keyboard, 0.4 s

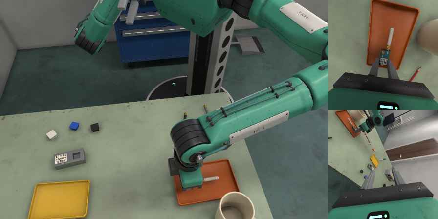R -109 402 648, -18 35 -92, -19 -93 -31, 50. L 46 685 296, -1 100 1, 17 1 -99, 24. Camera 717, -1 79 62, 100 2 0

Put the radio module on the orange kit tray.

L> d1 f5 x23
